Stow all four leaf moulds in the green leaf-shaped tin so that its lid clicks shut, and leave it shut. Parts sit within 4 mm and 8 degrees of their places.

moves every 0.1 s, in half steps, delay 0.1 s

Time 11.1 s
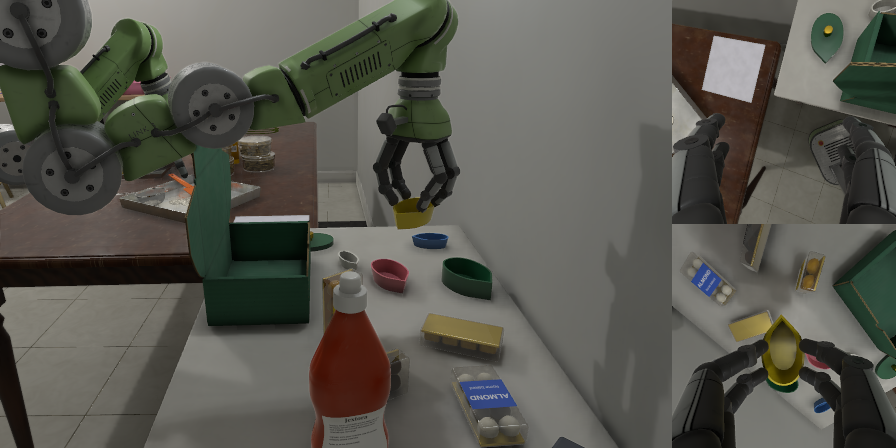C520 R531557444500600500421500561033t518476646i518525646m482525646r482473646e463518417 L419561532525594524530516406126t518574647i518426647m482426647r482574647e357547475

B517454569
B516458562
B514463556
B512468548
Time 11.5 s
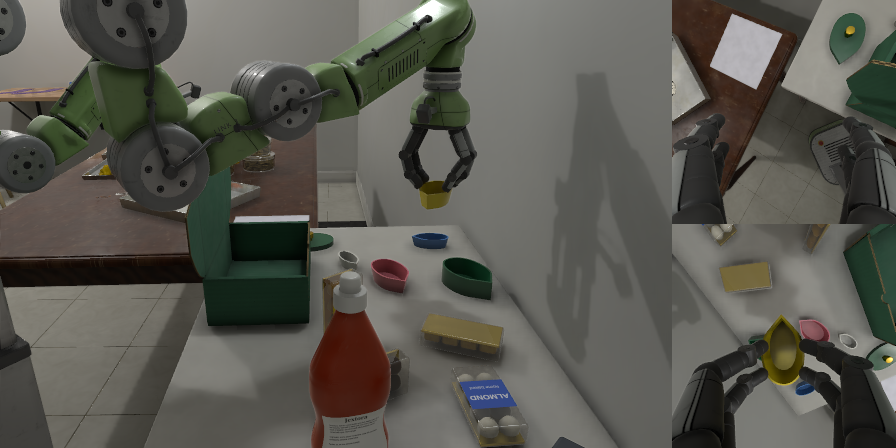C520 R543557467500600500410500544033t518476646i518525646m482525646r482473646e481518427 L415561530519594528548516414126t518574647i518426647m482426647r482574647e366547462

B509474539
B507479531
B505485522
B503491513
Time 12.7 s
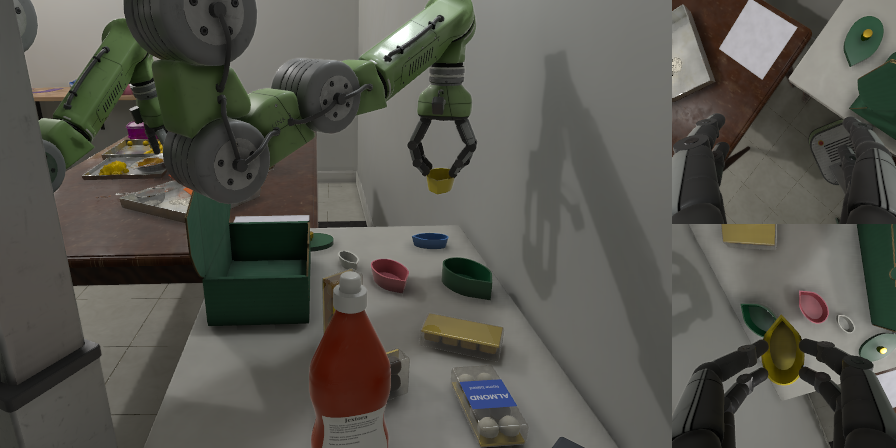C520 R548556484500600500405500530033t518476646i518525646m482525646r482473646e493518436 L412561529515594531560516421126t518574647i518426647m482426647r482574647e373547454

R463520493500482500500
R447530491500472500500
R439542489498466500500
R441552490498464500500
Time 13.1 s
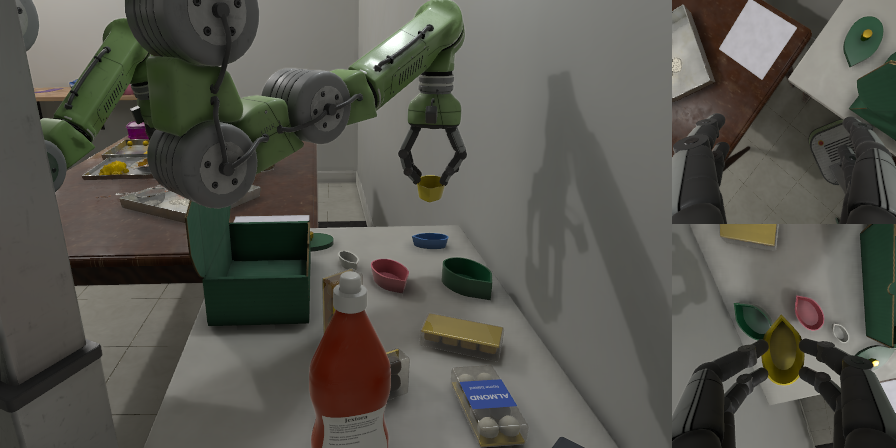C520 R542561483500600500402500518033t518476646i518525646m482525646r482473646e488522433 L412561529515594531560516421126t518574647i518426647m482426647r482574647e373547454

R453564491498462500500
R463572493498462500500
R470574495498462501500
R473576493500462502500
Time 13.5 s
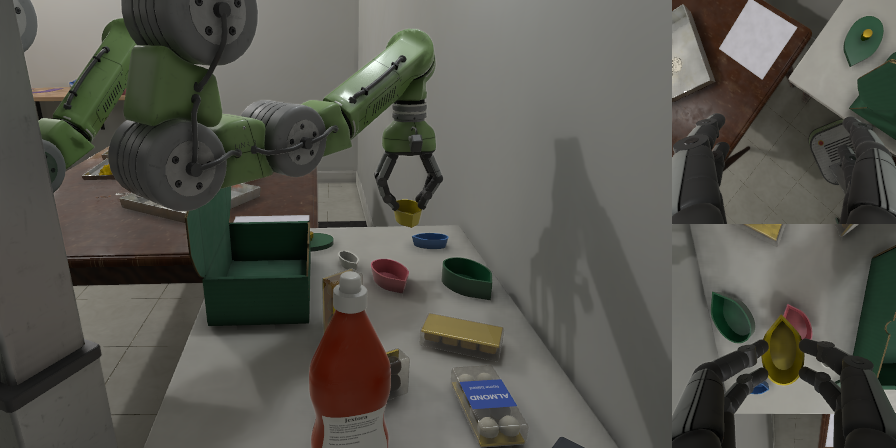C520 R532573482501600499400501491033t518476646i518525646m482525646r482473646e480532428 L412561529515594531560516421126t518574647i518426647m482426647r482574647e373547454

R475574494500464500500
R475566494500468500500
R481546495500476500500e488536491 Le500498500
R488528497500486500500
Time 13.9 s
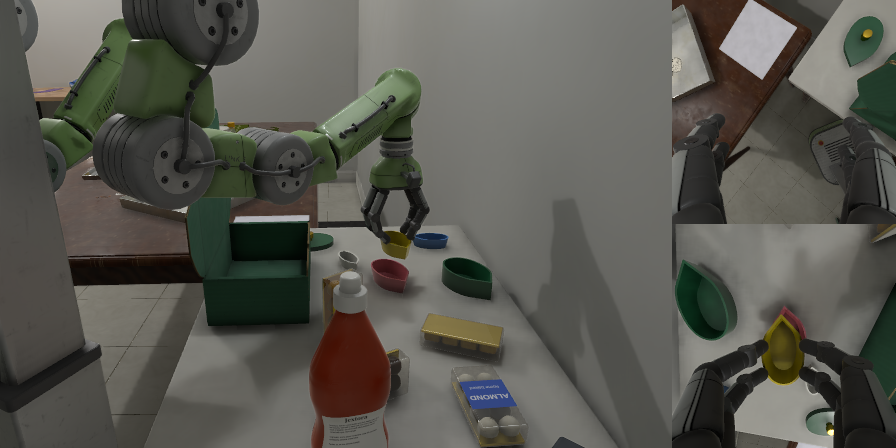C520 R526588481501600498406500466033t518476646i518525646m482525646r482473646e476541425 L412561529515594531560516421126t518574647i518426647m482426647r482574647e373547454

hold
R499502498500498500500
hold
hold
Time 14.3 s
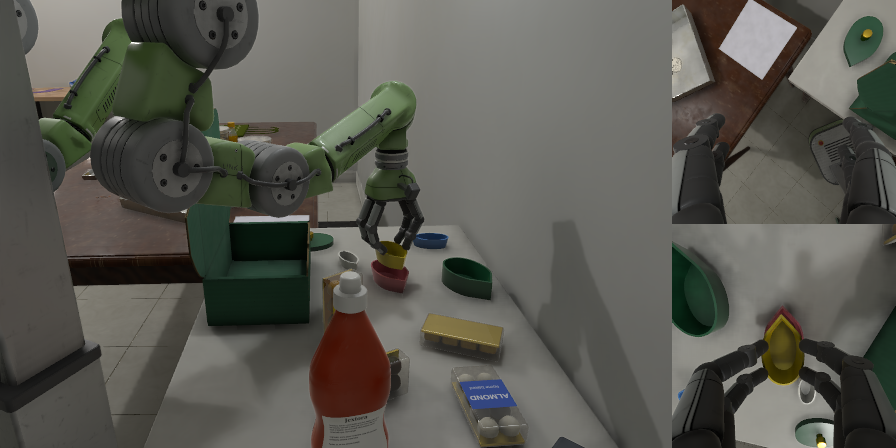C520 R525592481501600498408500460033t518476646i518525646m482525646r482473646e475544424 L412561529515594530560516421126t518574647i518426647m482426647r482574647e373547454

R498504500
R498510500500500498500
R498522500
R499530498
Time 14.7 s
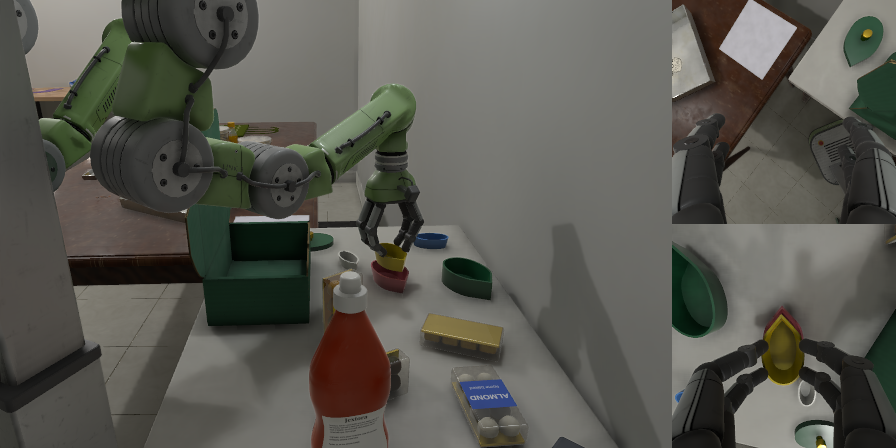C520 R525594481502600498408501460033t518476646i518525646m482525646r482473646e475545424 L412561529515594531560516421126t518574647i518426647m482426647r482574647e373547454

R499532498500502498500
R499528498
R498518500
R498510500i500495499m500495499
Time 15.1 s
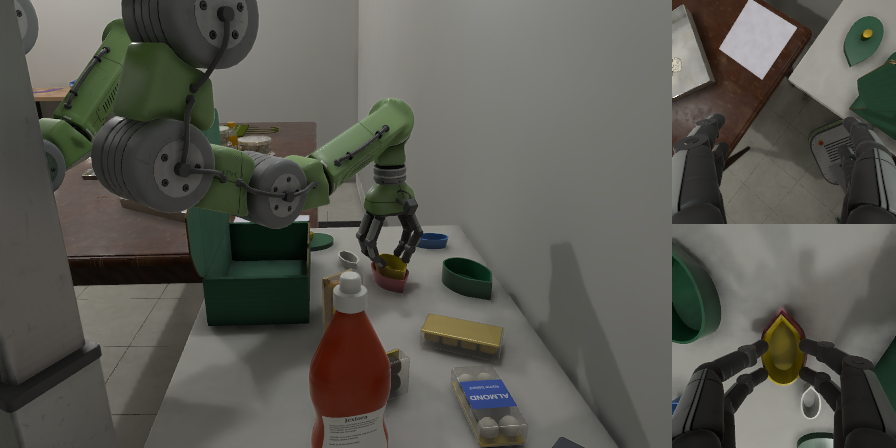C520 R525600480503600498408502461033t518476646i518525646m482525646r482473646e474548423 L412561529515594531560516421126t518574647i518426647m482426647r482574647e373547454

Rt500499500i500499499m500499499r500504499
Rt500493500i500506500m500506500r500496500
Rt500488501i500511501m500511501r500491501
Rt500489501i500512501m500511501r500490501
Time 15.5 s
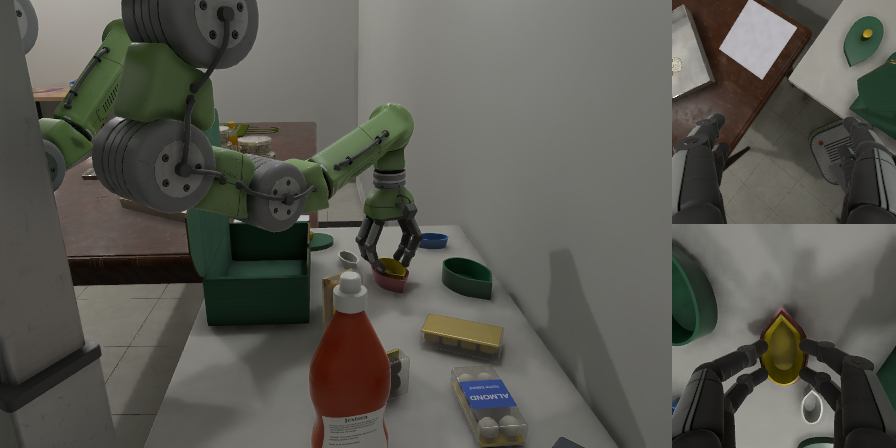C520 R525601481503600498408502461035t518474646i518525646m482526646r482473646e474549423 L412561529515594531560516421126t518574647i518426647m482426647r482574647e373547454

Ri500508501
hold
Ri500501500m500501500
hold
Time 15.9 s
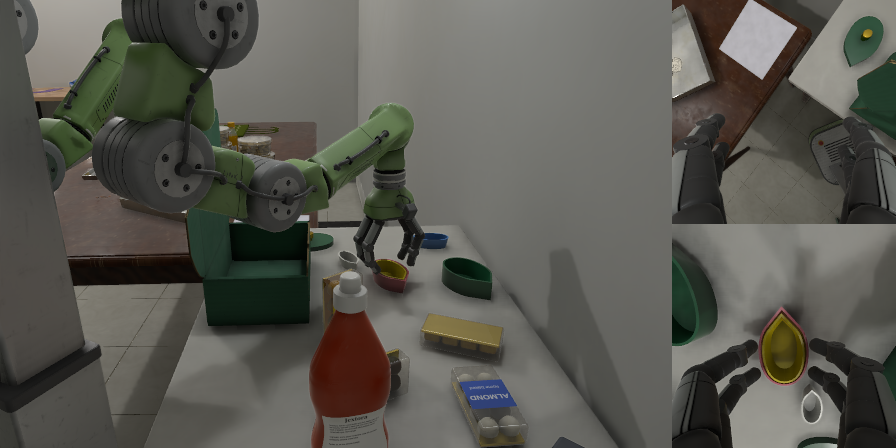C520 R525601481503600498408502461057t518463647i518537647m482536647r482463647e474549423 L412561529515594531560516421126t518574647i518426647m482426647r482574647e373547454

hold
R500502498500498502500
R500504498501498504500
R501506496
R501506496503498503500
hold
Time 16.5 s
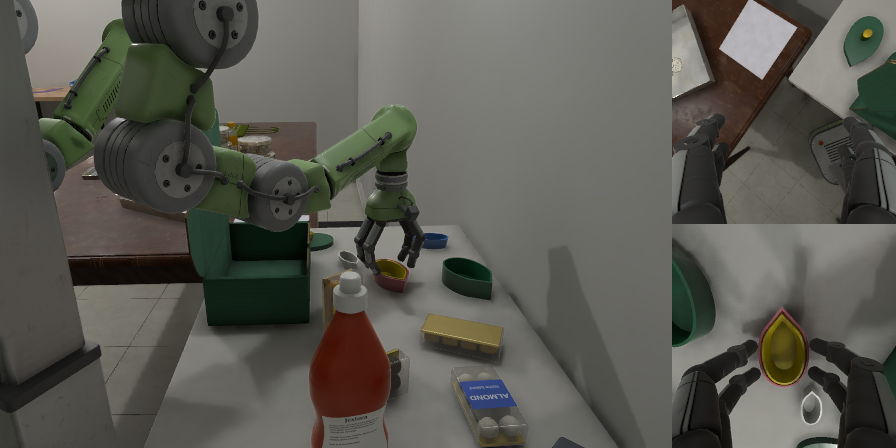C520 R525602480501600499408500460057t518463647i518537647m482536647r482463647e475549423 L412561529515594531560516421126t518574647i518426647m482426647r482574647e373547454

hold
hold
Rt500505500i500495500m500495500r500505500
hold
Rt500505500i500495500m500495500r500506500
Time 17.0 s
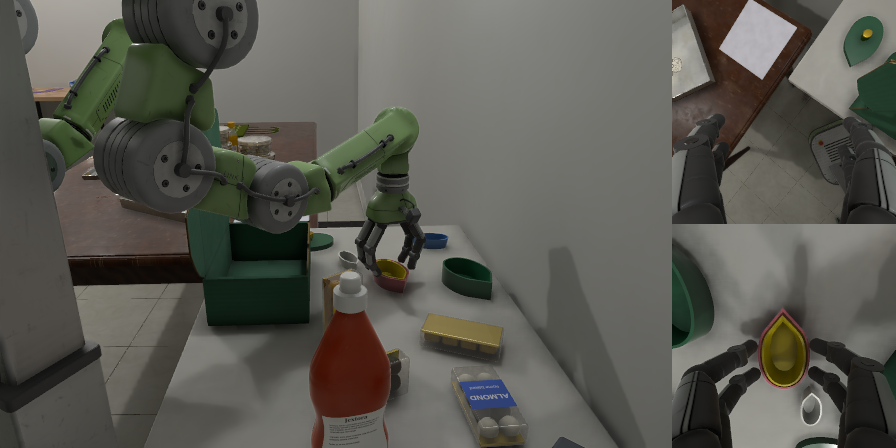C520 R525603480500600500409500459056t518464647i518536647m482536647r482464647e475549423 L412561529515594531560516421126t518574647i518426647m482426647r482574647e373547454

Rt500505500i500495500m500495500r500506500
Rt500502499i500497499m500497499r500503499
Rt500506499i500491498m500491498r500509498
R499498498t500506499i500490498m500490498r500510498
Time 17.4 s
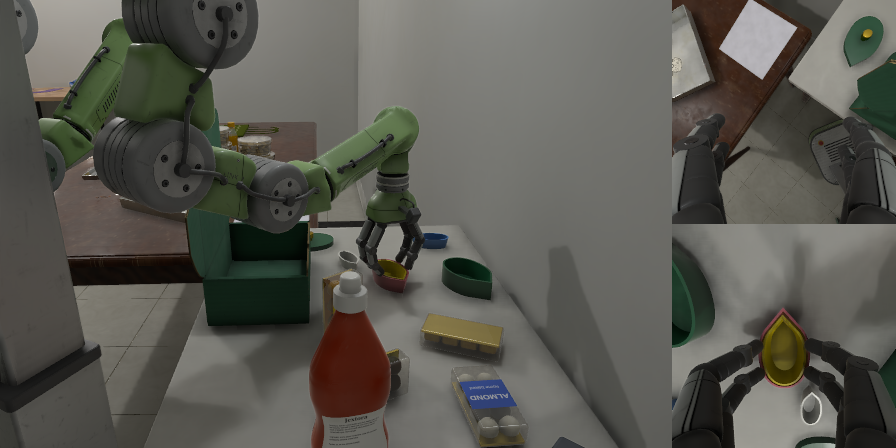C520 R525603480500600500409500459044t518470646i518531647m482531647r482469647e475549423 L412561529515594531560516421126t518574647i518426647m482426647r482574647e373547454

R500490498r500510498
R509474498
R521454497
R542444496500498500500
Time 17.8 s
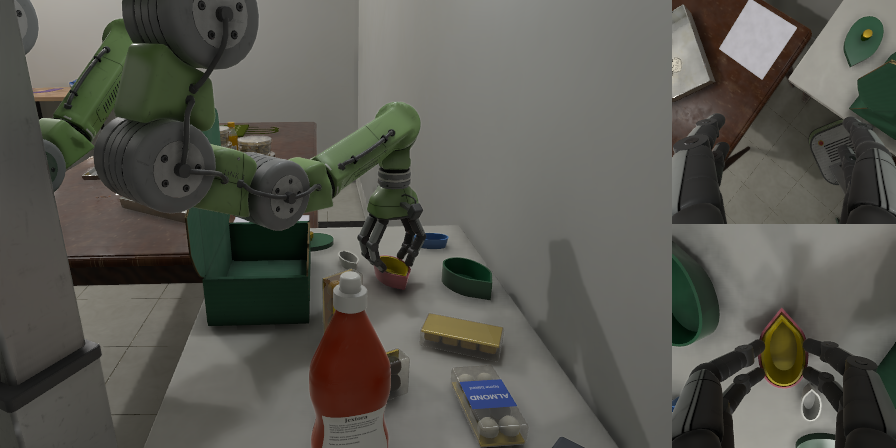C520 R527599480500600500409500459041t518472647i518529646m482530646r482469647e475548423 L412561529515594531560516421126t518574647i518426647m482426647r482574647e373547454

R565446493500496500500
R587460490500494500500
R601478490500494500500
R606492489
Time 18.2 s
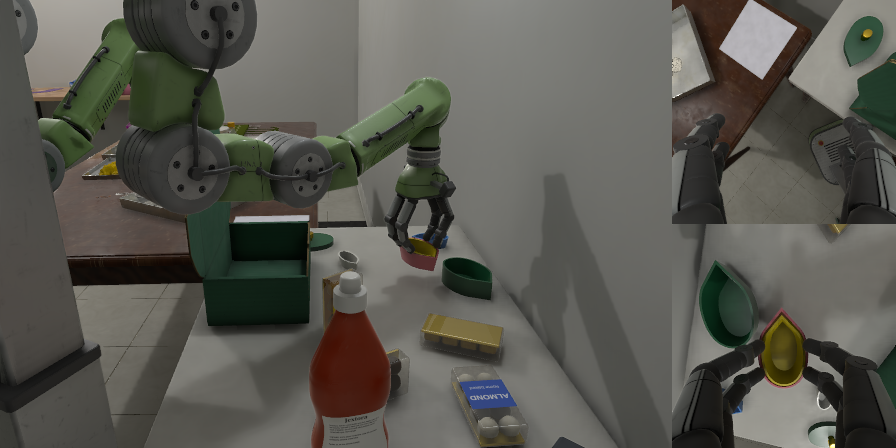C520 R541590479499600500410499456041t518472647i518529646m482530646r482469647e483542428 L412561529515594531560516421126t518574647i518426647m482426647r482574647e373547454

R599498489500496498500
R579500490500496498500
R547500493
R521500497500498498500
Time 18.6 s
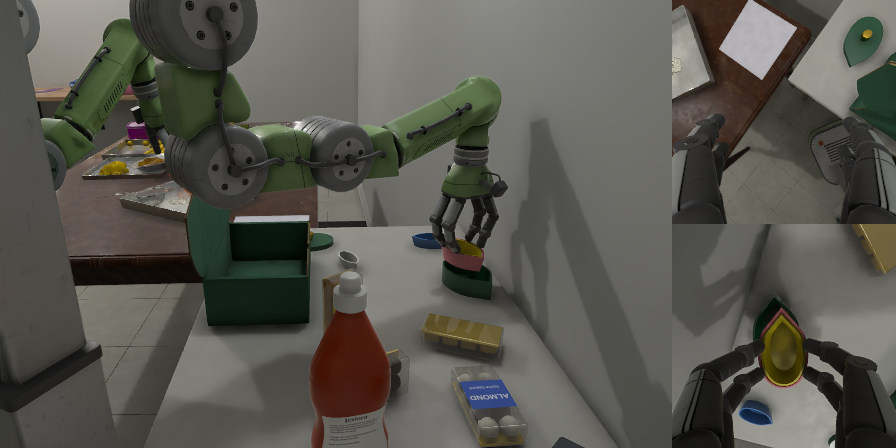C520 R560590477499600499411499454041t518472647i518529646m482530646r482469647e497537433 L412561529515594531560516421126t518574647i518426647m482426647r482574647e373547454

hold
hold
hold
hold
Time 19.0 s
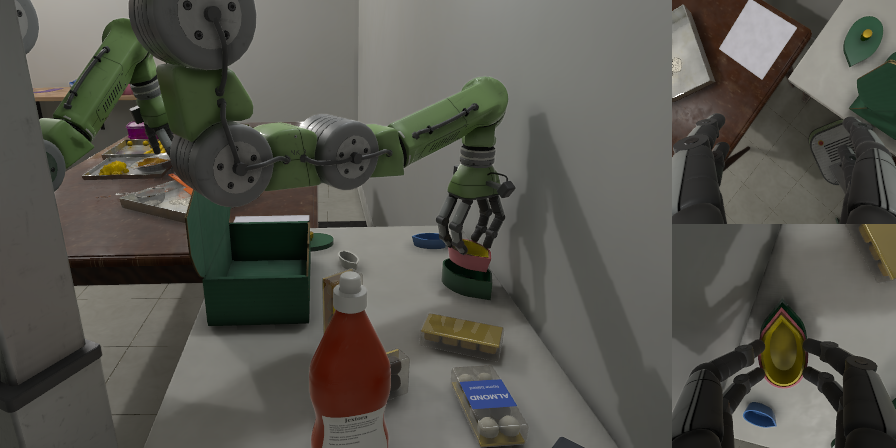C520 R562590477499600500412499453041t518472647i518529646m482530646r482469647e499537434 L412561529515594531560516421126t518574647i518426647m482426647r482574647e373547454

R499504498
R499512498500502498500
R499524498
R499532498
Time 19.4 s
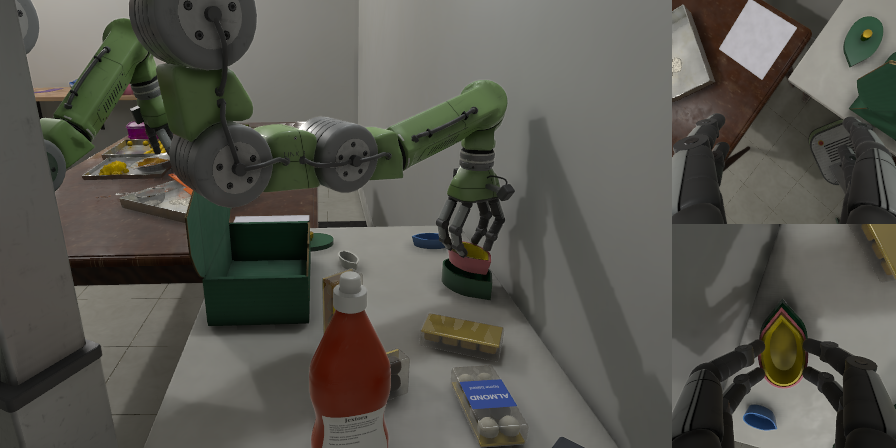C520 R562592477500600500411500454041t518472647i518529646m482530646r482469647e499538433 L412561529515594531560516421126t518574647i518426647m482426647r482574647e373547454

R499534498
R499530498
R498520500
R498510500i500492499
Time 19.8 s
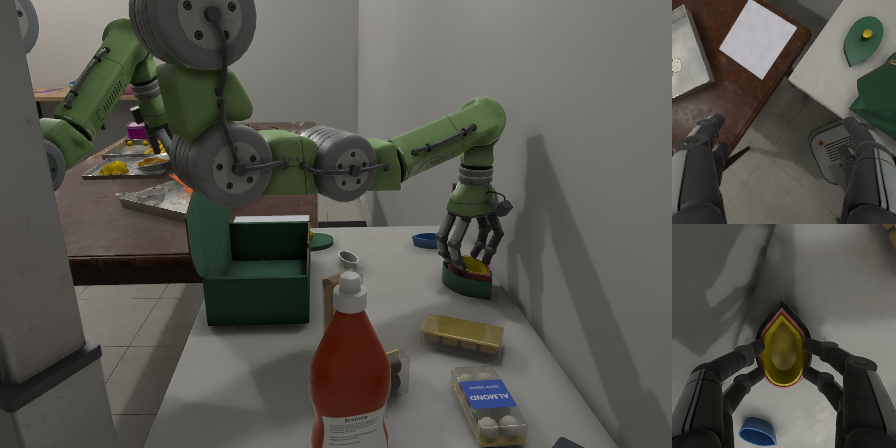C520 R562599477500600500411500454041t518472647i518529646m482530646r482469647e498541433 L412561529515594531560516421126t518574647i518426647m482426647r482574647e373547454

R498504500t500502499i500496499m500495499r500507498
Rt500496500i500502500m500501500r500500499
Rt500493500i500506500m500506500r500496500
Rt500493500i500507500r500495500
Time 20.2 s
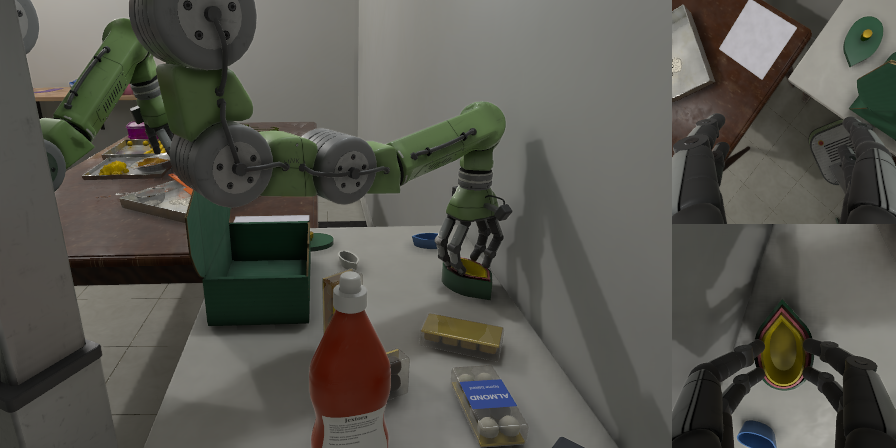C520 R562600477500600500411500454043t518470646i518530646m482530646r482468646e498542433 L412561529515594531560516421126t518574647i518426647m482426647r482574647e373547454

Rm500506500
Rt500498500m500503500r500498500
Ri500501500m500501500
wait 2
R494492499t500505500i500495500m500495500r500505500
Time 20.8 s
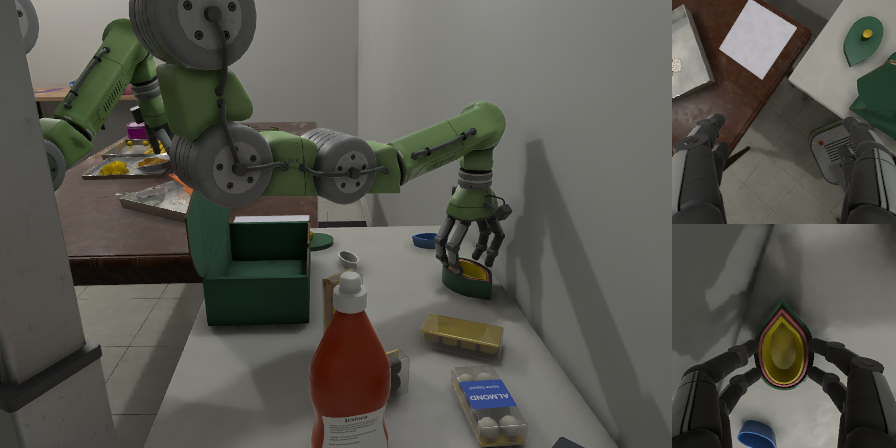C520 R562600477500600500411500454055t518464646i518536646m482536646r482464646e498542433 L412561529515594531560516421126t518574647i518426647m482426647r482574647e373547454

R489488502t500511500i500489500m500489500r500511500
R471484509t500512500i500488500m500488500r500512500
R446482520t500501500i500498500m500498500r500502500
R421486530500502500500t500504499i500493499m500493499r500507499e453502497
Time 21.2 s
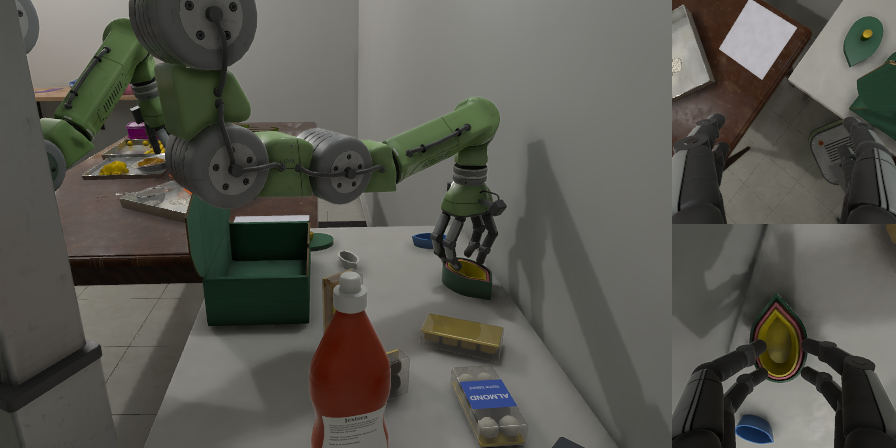C520 R558598478500600500411500454035t518475646i518526647m482526646r482474647e497542433 L412561529515594531560516421126t518574647i518426647m482426647r482574647e373547454

R405492537t500502500i500498500m500498500r500502500
R396498541t500502500m500498500
R394500540t500505499i500493498m500494498r500507498
R396500541500502502500t500499500i500500501m500500501r500500501
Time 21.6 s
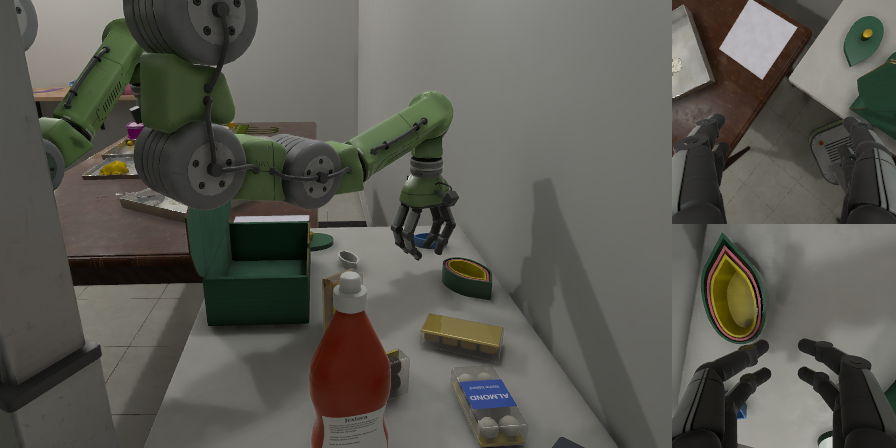C520 R539597486501600500411501455032t518476646i518524646m482524646r482476646e486544432 L412561529515594531560516421126t518574647i518426647m482426647r482574647e373547454

R397500541t500503499i500495499m500495499r500505499
R400502540t500500501i500501501m500500501r500499501
R402504538501502502500t500502500i500496499m500497499r500504499
R416510531t500500501i500502501m500501501r500499501
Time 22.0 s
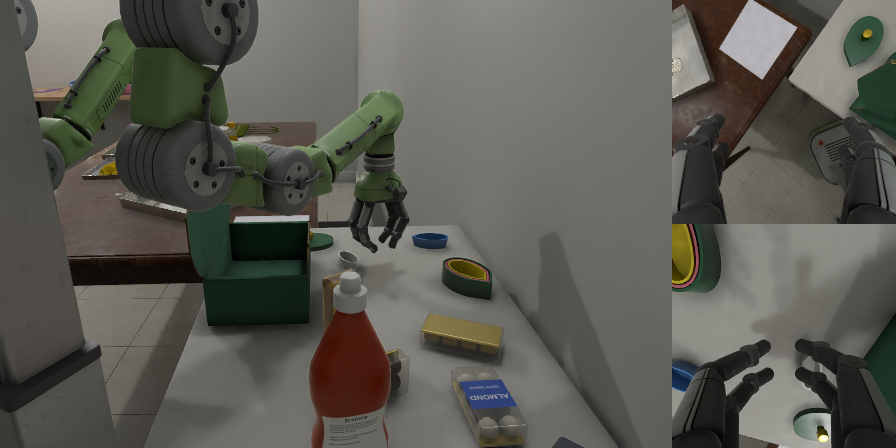C520 R518597495501600499410500456026t518478646i518520646m482521646r482480646e477546431 L412561529515594531560516421126t518574647i518426647m482426647r482574647e373547454

R435516523
R457516514
R478512507i500501500
Rr500499500
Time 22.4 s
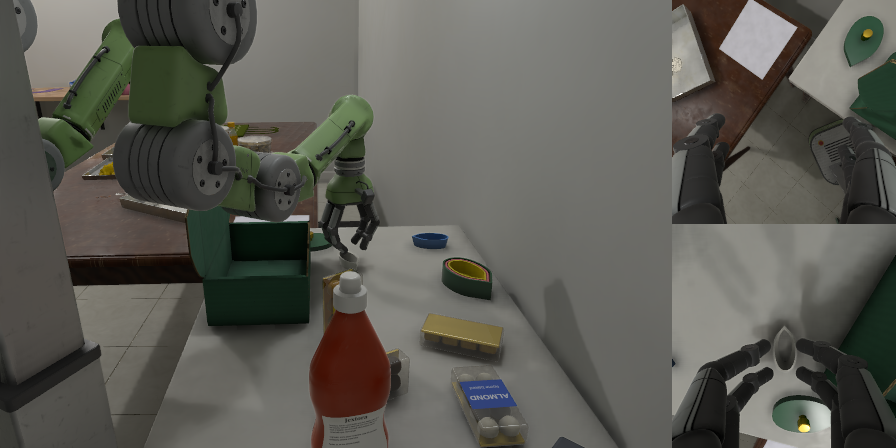C520 R506600499500600500410500456027t518478647i518522647m482522647r482479647e472549431 L412561529515594531560516421126t518574647i518426647m482426647r482574647e373547454

hold
hold
hold
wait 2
R500500498
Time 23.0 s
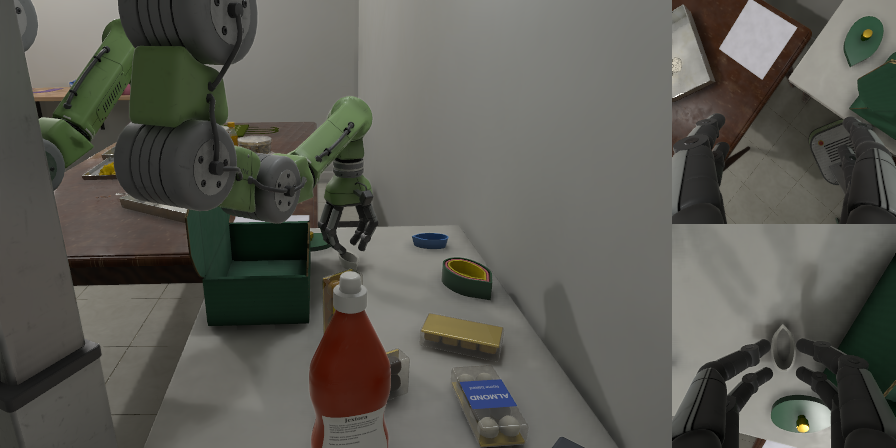C520 R505601499500600500410500456027t518478647i518522647m482522647r482478647e472549431 L412561529515594531560516421126t518574647i518426647m482426647r482574647e373547454

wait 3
R499502498
R499506498
R499514498
R499518498500500498500
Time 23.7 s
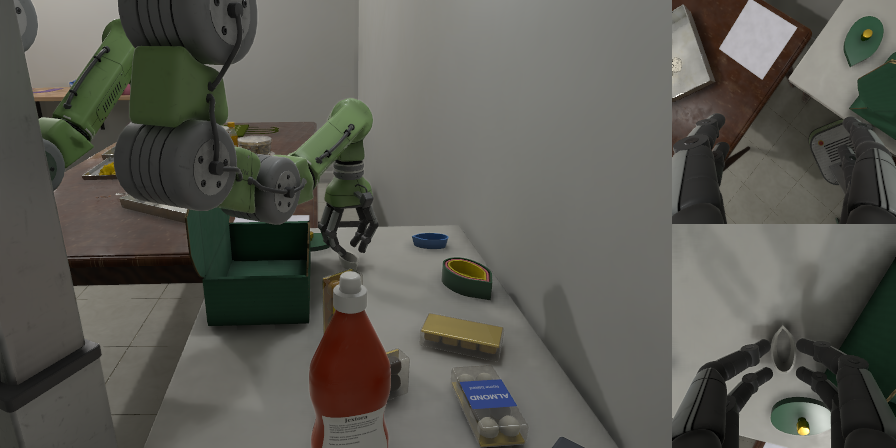C520 R505602499500600500410500456027t518478647i518522647m482522647r482478647e472550431 L412561529515594531560516421126t518574647i518426647m482426647r482574647e373547454

R499516498
R499510498t500503500i500497500m500497500r500503500
Rt500505500i500495500m500495500r500506500
Rt500505500m500495500
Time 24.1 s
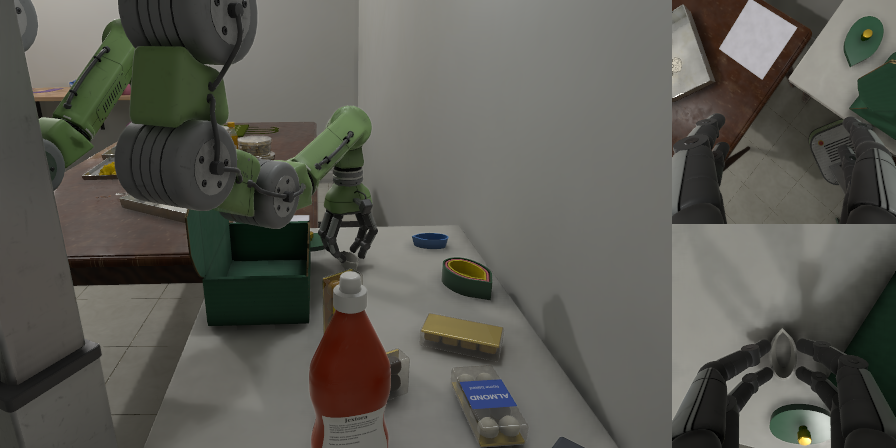C520 R505605499500600500410500456025t518480647i518521647m482521647r482479647e471551430 L412561529515594531560516421126t518574647i518426647m482426647r482574647e373547454

Rt500505500i500495500m500494500r500506500
Rt500505500i500495500m500495500r500505500
Rt500503499i500495499m500494498r500506498
Rt500504498i500492497m500491496r500510496
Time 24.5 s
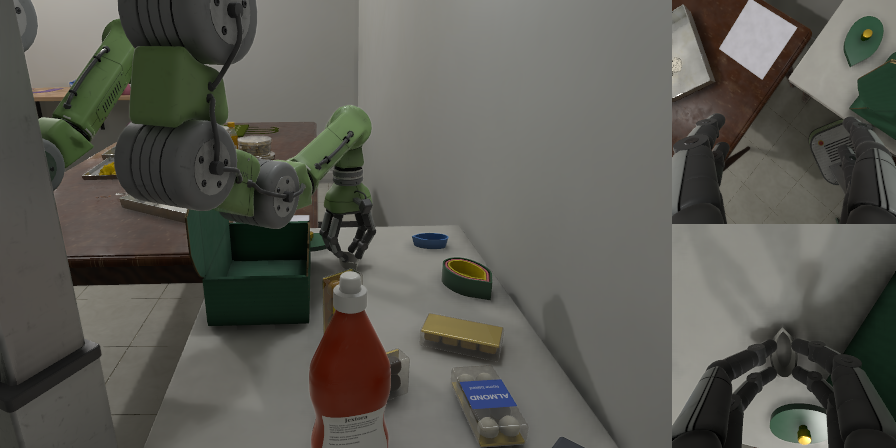C520 R505605499501600500410501456015t518485647i518516647m482517647r482483648e471551430 L412561529515594531560516421126t518574647i518426647m482426647r482574647e373547454

R500502498
R500500498
R500494498500502500500
R500486500500504500500
R505470503500512500500
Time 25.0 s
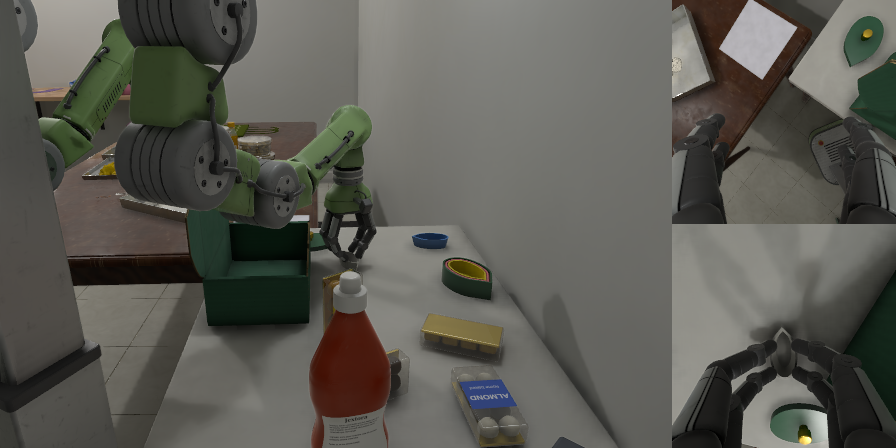C520 R505604499500600500410500457015t518485646i518516647m482517647r482483647e471551430 L412561529515594531560516421126t518574647i518426647m482426647r482574647e373547454

R513458505500522500500
R526452512500540500500
R537454517500556500500
R544464523500566500500
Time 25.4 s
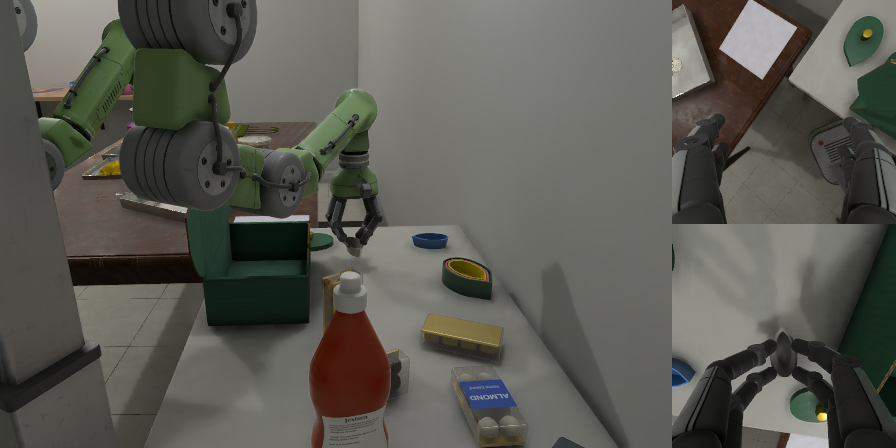C520 R509596501500600500403500477015t518485646i518516647m482517647r482483647e473548433 L412561529515594531560516421126t518574647i518426647m482426647r482574647e373547454

R552476525500568500500
R555488526500568500500
R557494528500570498500
R559498529500570498500e538486540
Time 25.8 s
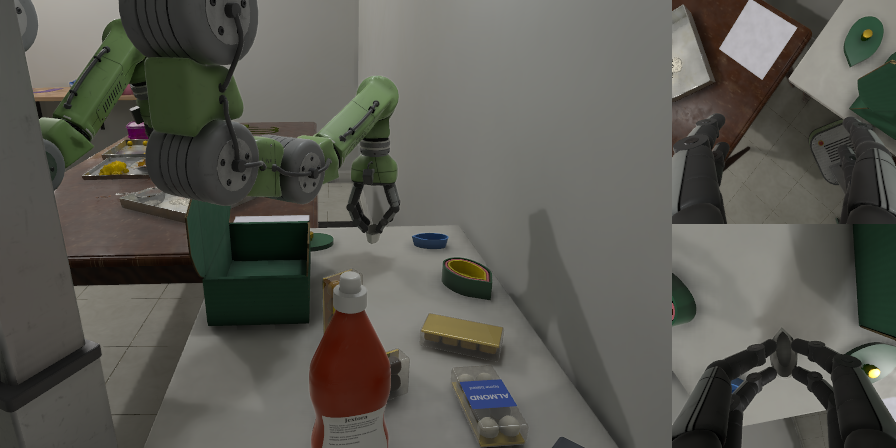C520 R520592507500600499403500526015t518485646i518516647m482517647r482483647e480545441 L412561529515594531560516421126t518574647i518426647m482426647r482574647e373547454

R559498529502568499500
R559496529502568499500
R557496528502570499500
R559498529502570499500
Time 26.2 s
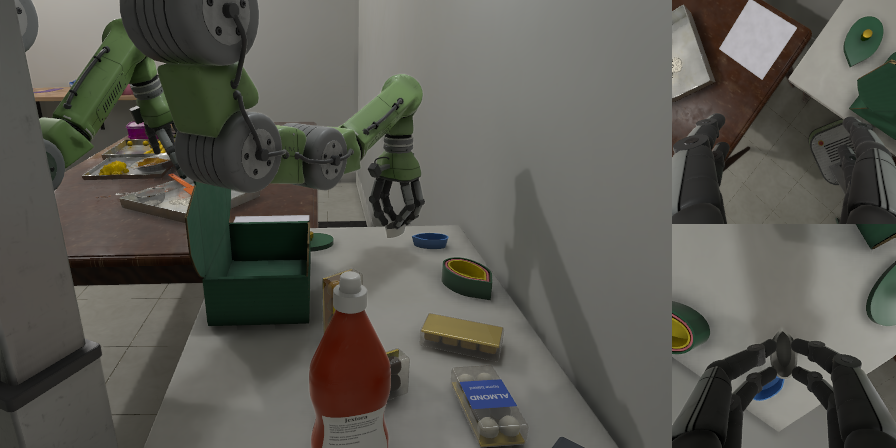C520 R533592514500600499427500569015t518485646i518516647m482517647r482483647e489542450 L412561529515594531560516421126t518574647i518426647m482426647r482574647e373547454

R559500529500570498500
R559498529500570500500
R555500528502568499500
R549508526502564499500
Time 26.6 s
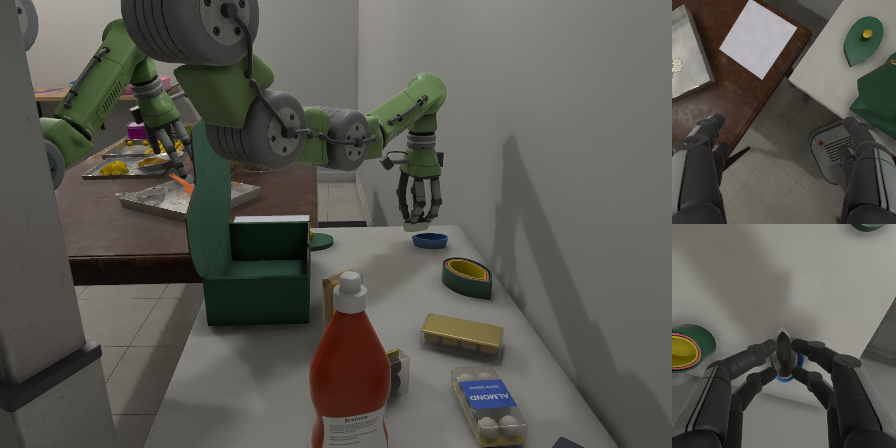C520 R545592520500600499470501595015t518485646i518516647m482517647r482483647e498537458 L412561529515594531560516421126t518574647i518426647m482426647r482574647e373547454

R542514521502556499500
R528512513502540499500
R515508506502524499500
R504504501500510498500
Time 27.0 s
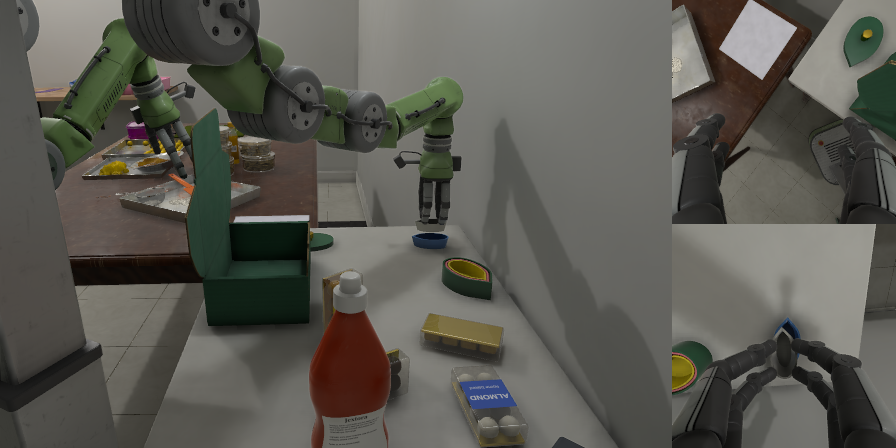C520 R553595524500600500505500600015t518485646i518516647m482517647r482483647e505531463 L412561529515594531560516421126t518574647i518426647m482426647r482574647e373547454

hold
hold
R498498500
hold
hold
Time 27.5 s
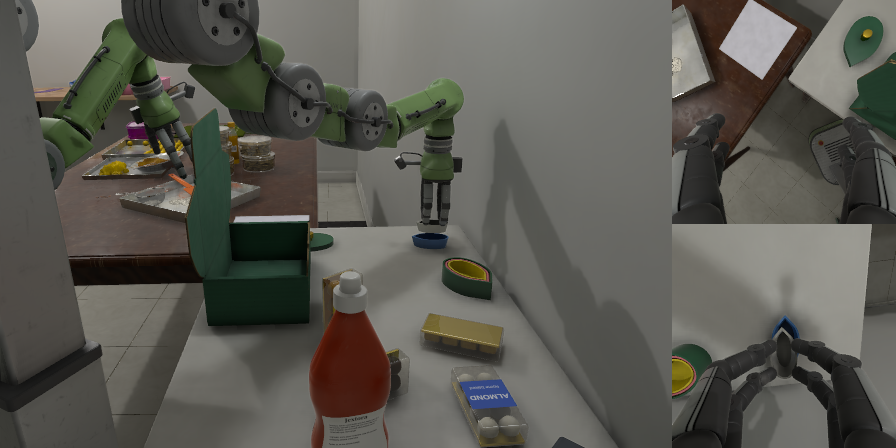C520 R553595524500600500507500600015t518485646i518516647m482517647r482483647e505530464 L412561529515594531560516421126t518574647i518426647m482426647r482574647e373547454

R498502500502502500500
R498508500502504500500
R496518499500506500500
R496526499
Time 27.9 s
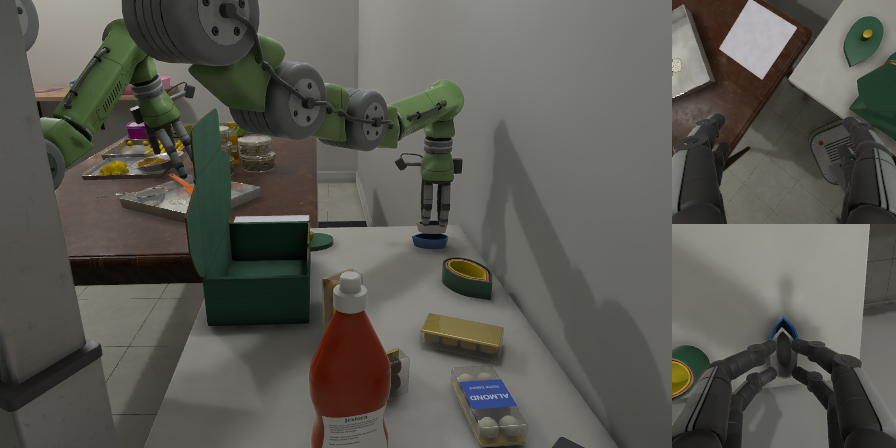C520 R554596525500600500508500600015t518485646i518516647m482517647r482483647e505530464 L412561529515594531560516421126t518574647i518426647m482426647r482574647e373547454

R496528501502502500500
R498524500
R499514498
R499506498500500498500
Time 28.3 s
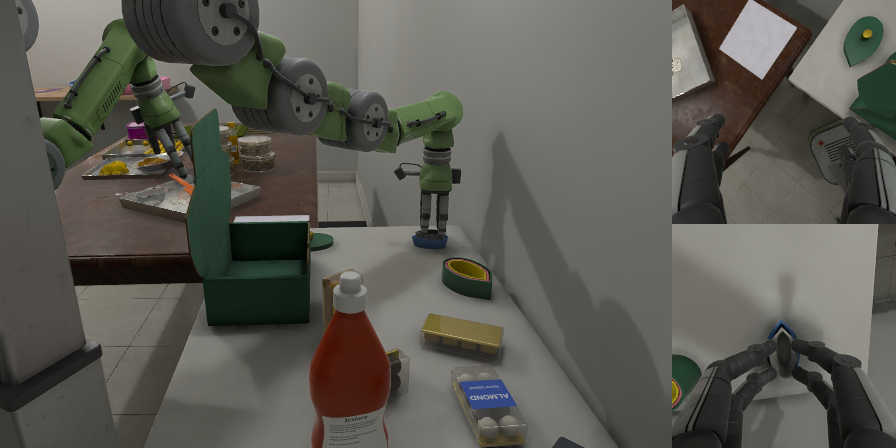C520 R553602525500600501511499599015t518485646i518516647m482517647r482483647e506531464 L412561529515594531560516421126t518574647i518426647m482426647r482574647e373547454

Rt500500499i500497498m500496498r500505497
Rt500493500i500505499m500504499r500497499
Rt500489500i500510500m500509500r500491499
Ri500511501m500511500r500490500
